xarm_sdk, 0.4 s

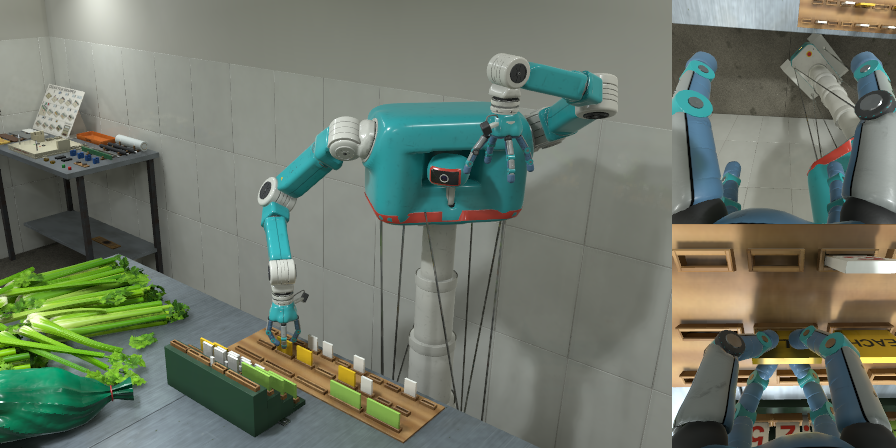R 123 -469 43, 2 0 -100, 100 -6 2, 18, tips 0 -16 123, 15 0 124, 0 16 124, -17 0 123. L 419 -2 621, 0 0 -100, 0 -100 0, 126, tips 0 73 123, 73 0 123, 0 -73 123, -73 0 123. Base. Camera 1857 -574 1063, -92 13 -36, 14 99 1
right.set_servo_cartesian([122.9, -469.2, 42.7, 179.0, -0.3, 86.4])
right.set_gripper_position(120)
right.move_thumb(0.0, -15.6, 123.3)
right.move_index(15.1, 0.0, 123.8)
right.move_middle(0.0, 15.6, 123.7)
right.move_ring(-17.3, 0.0, 123.2)
left.set_servo_cartesian([418.5, -2.1, 621.0, 180.0, 0.1, 0.0])
left.set_gripper_position(850)
left.move_thumb(0.0, 72.7, 123.1)
left.move_index(72.8, 0.0, 123.1)
left.move_middle(0.0, -72.8, 123.1)
left.move_ring(-72.8, 0.0, 123.1)
base.move(0.0, 0.0, 0.0)

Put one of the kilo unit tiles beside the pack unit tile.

right.set_servo_cartesian([122.9, -469.2, 38.0, 178.9, -0.2, 86.4])
right.set_gripper_position(44)
right.move_thumb(0.0, -10.0, 123.4)
right.move_index(10.6, 0.0, 123.6)
right.move_middle(0.0, 11.3, 123.5)
right.move_ring(-8.0, 0.0, 123.4)
left.set_servo_cartesian([418.6, -2.0, 620.9, 180.0, 0.1, 0.0])
